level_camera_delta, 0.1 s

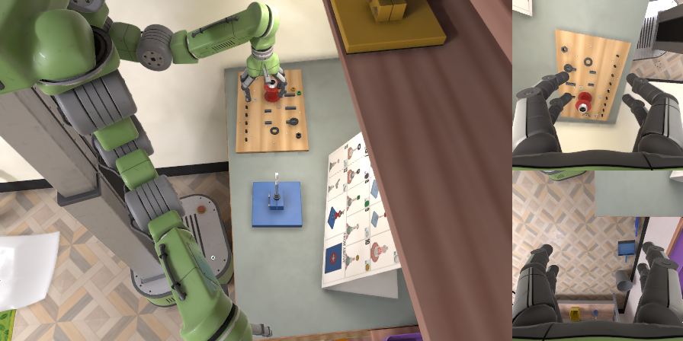R -88 800 90, -1 100 0, 99 1 10, 126, tips 18 -74 147, 18 74 147, -18 74 147, -18 -74 147. L -18 835 811, -1 100 0, -99 -1 -14, 84, tips 18 50 147, 18 -50 147, -18 -50 147, -18 49 147. Base. Camera 1062, -4 85 53, 100 5 0

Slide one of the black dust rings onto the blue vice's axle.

R499500500500500500500 L499499499500500500501t500500500i500500500m500500500r500500500 B538511531
